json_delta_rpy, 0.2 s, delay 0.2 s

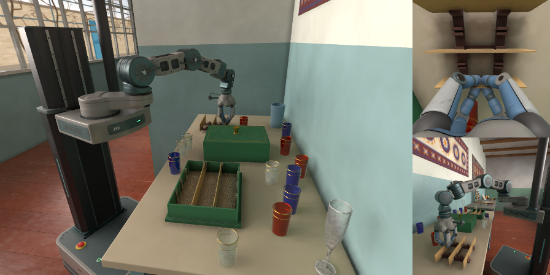R 301 626 47, 0 0 -100, 36 93 0, 8, tips 0 -13 158, 12 0 158, 0 14 158, -14 0 158. Base. Camera 933 -508 481, -52 76 -39, 83 56 -2

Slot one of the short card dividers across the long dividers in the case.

{"arm": {"position": {"x": 0.0, "y": 0.3, "z": 17.4}, "grip": 0.00, "middle": {"middle_x": 0.0, "middle_y": 1.0, "middle_z": 0.3}}}
